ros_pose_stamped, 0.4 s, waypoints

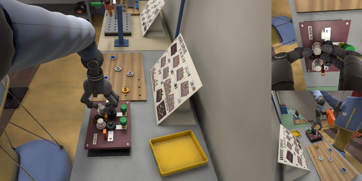R 596 -190 103, -1 0 -100, 93 -36 -1, 24, tips 0 -24 158, 15 22 160, -15 22 160. Base. Camera 590 -725 730, 21 67 -71, 96 -29 1
pose: {position: {x: 0.5962, y: -0.1904, z: 0.1028}, orientation: {x: -0.823, y: -0.568, z: 0.003, w: 0.002}}
gripper: {position: 0.0235}
thumb: {thumb_x: 0.0000, thumb_y: -0.0240, thumb_z: 0.1580}
index: {index_x: 0.0152, index_y: 0.0223, index_z: 0.1603}
middle: {middle_x: -0.0152, middle_y: 0.0217, middle_z: 0.1597}
base: {forward: 0.0000, left: 0.0000, turn_left: 0.000}

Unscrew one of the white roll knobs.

pose: {position: {x: 0.5970, y: -0.1898, z: 0.1028}, orientation: {x: -0.966, y: -0.259, z: 0.003, w: 0.003}}
gripper: {position: 0.0233}
thumb: {thumb_x: 0.0000, thumb_y: -0.0242, thumb_z: 0.1580}
index: {index_x: 0.0152, index_y: 0.0225, index_z: 0.1602}
middle: {middle_x: -0.0152, middle_y: 0.0220, middle_z: 0.1596}
